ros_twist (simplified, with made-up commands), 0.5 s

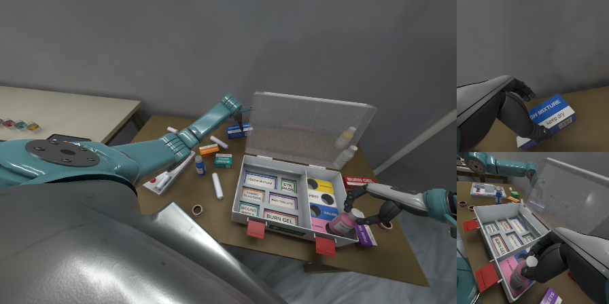R 450 -139 167, -36 12 -92, 57 81 -11, 20, tips 15 28 125, 21 62 125, 4 64 125. L 656 387 79, 24 -19 -95, -63 -78 0, 73, tips 15 -3 125, 21 -90 125, 4 -91 125. Base. Camera 131 47 593, 50 39 -77, 62 -79 0

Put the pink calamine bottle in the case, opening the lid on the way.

right_twist: {linear: {x: -0.002, y: -0.001, z: -0.041}, angular: {x: -0.03, y: -0.08, z: 0.02}}
right_gripper: {position: 0.005}
right_thumb: {thumb_x: 0.000, thumb_y: 0.000, thumb_z: 0.000}
right_index: {index_x: 0.000, index_y: 0.000, index_z: 0.000}
right_middle: {middle_x: 0.000, middle_y: 0.000, middle_z: 0.000}
left_twist: {linear: {x: 0.001, y: -0.002, z: -0.063}, angular: {x: 0.00, y: 0.00, z: 0.02}}
left_gripper: {position: 0.073}
left_thumb: {thumb_x: 0.000, thumb_y: 0.000, thumb_z: 0.000}
left_index: {index_x: 0.000, index_y: 0.000, index_z: 0.000}
left_middle: {middle_x: 0.000, middle_y: 0.000, middle_z: 0.000}
cmd_vel: {linear: {x: 0.000, y: 0.000}, angular: {z: 0.000}}
